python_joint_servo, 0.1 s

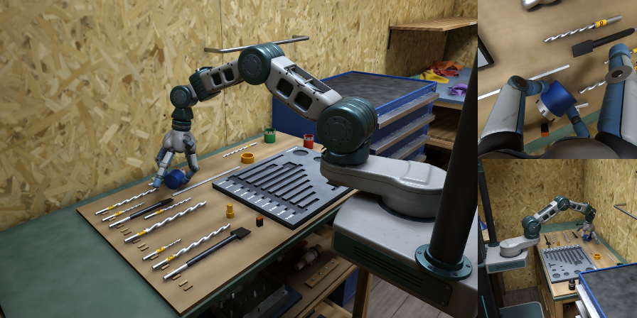R joints -16 5 55 66 -23 54 3, 706 224 46, 2 24 -97, 89 44 12, 49, tips 0 -33 157, 116 0 145, 0 35 157, -116 0 145. Torso joints 579. Base. Camera -178 757 567, 67 -62 -42, -69 -73 -3
arm.servo_j([-0.271, 0.091, 0.957, 1.151, -0.399, 0.934, 0.045])
arm.gripper.move(0.049)
arm.move_thumb(0.000, -0.033, 0.157)
arm.move_index(0.116, 0.000, 0.145)
arm.move_middle(0.000, 0.035, 0.157)
arm.move_ring(-0.116, 0.000, 0.145)
torso.move(0.579)
base.move(0.000, 0.000, 0.000)

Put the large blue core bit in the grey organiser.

arm.servo_j([-0.271, 0.091, 0.956, 1.151, -0.400, 0.934, 0.045])
arm.gripper.move(0.034)
arm.move_thumb(0.000, -0.011, 0.147)
arm.move_index(0.109, 0.000, 0.150)
arm.move_middle(0.000, 0.003, 0.142)
arm.move_ring(-0.109, 0.000, 0.150)
